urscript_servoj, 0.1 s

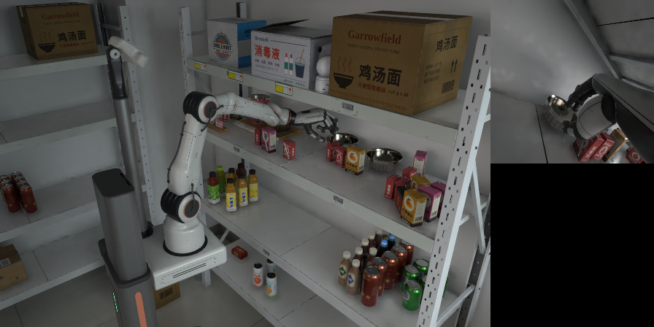R joints -16 15 99 96 -43 -60, 810 61 85, 56 -23 -80, 74 -30 61, 34, tips 21 39 176, 34 94 178, 9 94 178, -14 58 94, -30 56 85. Torso joints 590. Camera -386 -1224 768, 46 78 -43, 85 -52 -3
servoj([-0.2752, 0.2553, 1.7286, 1.6704, -0.7463, -1.0525])
rq_move(192)
set_thumb([0.021, 0.039, 0.176])
set_index([0.034, 0.094, 0.178])
set_middle([0.009, 0.094, 0.178])
set_ring([-0.014, 0.058, 0.094])
set_little([-0.030, 0.056, 0.085])
set_torso([0.590])

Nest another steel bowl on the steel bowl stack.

servoj([-0.2761, 0.2592, 1.7313, 1.6622, -0.7480, -1.0409])
rq_move(195)
set_thumb([0.021, 0.040, 0.176])
set_index([0.034, 0.091, 0.178])
set_middle([0.009, 0.092, 0.178])
set_little([-0.030, 0.056, 0.084])
